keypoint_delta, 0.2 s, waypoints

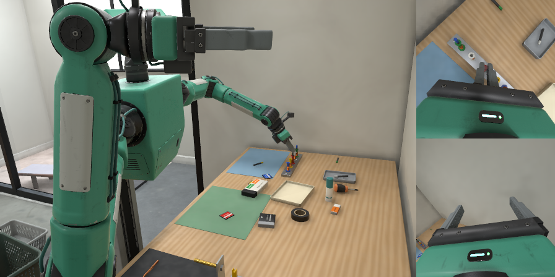R 56 7 433, 100 7 3, 3 5 -100, 110. L 373 554 1469, 54 84 8, 15 0 -99, 7. Base. Camera 641, -2 31 95, 100 6 0

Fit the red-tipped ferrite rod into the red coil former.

R500500500500500499500500499 L499512500499500507501500493 B501499500
